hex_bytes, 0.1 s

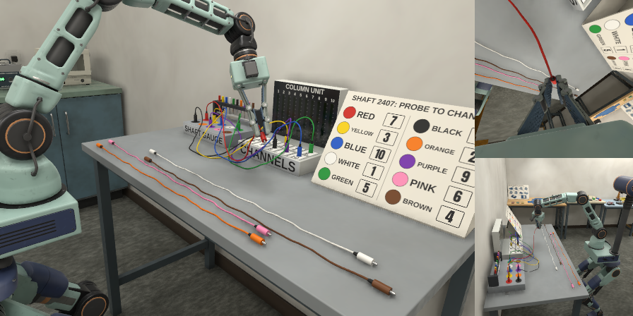R 69 229 906, 23 88 -43, 97 -19 14, 13. Base. Camera 402, 1 33 95, 100 -3 0

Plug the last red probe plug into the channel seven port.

8BA79179680E8FE8E8FFD800800800
